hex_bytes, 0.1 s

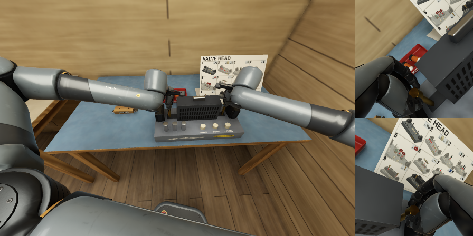R 255 410 466, 1 100 0, 30 0 96, 16, tips 17 32 122, 25 64 124, 6 64 124, -13 40 59. L -42 410 448, 0 100 0, -12 0 -99, 16, tips 17 -31 123, 25 -63 124, 6 -63 124, -13 -40 59. Camera 1357, 0 75 66, 100 0 0

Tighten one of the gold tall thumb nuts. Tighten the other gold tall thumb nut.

7F37FA7FF807808A4BFE08007CF80D80081080280081080D8008007F48077FE80180B7F4A4BFD17F882881A8007F180D8007E880D800800800
